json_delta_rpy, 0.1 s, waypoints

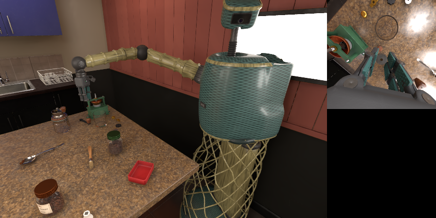R 879 -401 211, 0 0 -100, 51 86 0, 27. Base. Camera 730 838 637, -29 -86 -41, -95 32 0

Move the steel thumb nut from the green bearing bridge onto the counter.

{"arm": {"position": {"x": -0.9, "y": 55.3, "z": -7.5}, "rotation": {"roll": 0.3, "pitch": -0.4, "yaw": -9.0}, "grip": 0.00}, "base": {"forward": -0.1, "left": 0.0, "turn_left": 0.0}}
